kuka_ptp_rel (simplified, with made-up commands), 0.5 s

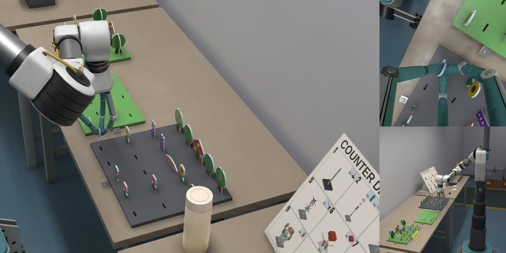R joints 45 46 -82 116 50 -82 78, 427 -158 56, 0 0 -100, 99 -10 0, 0, tips 0 -8 199, 4 4 199, -4 3 199. Torso joints 468. Base. Camera -99 -1442 1124, 43 67 -60, 86 -50 5

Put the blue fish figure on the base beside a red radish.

PTP_REL {A1 3.57, A2 -13.48, A3 -1.32, A4 -4.12, A5 0.82, A6 -6.15, A7 7.32}
GRIP(45.0)
SET_thumb({thumb_x 0.0, thumb_y 8.3, thumb_z -4.4})
SET_index({index_x -9.5, index_y -5.9, index_z -7.5})
SET_middle({middle_x 10.6, middle_y -6.5, middle_z -8.2})
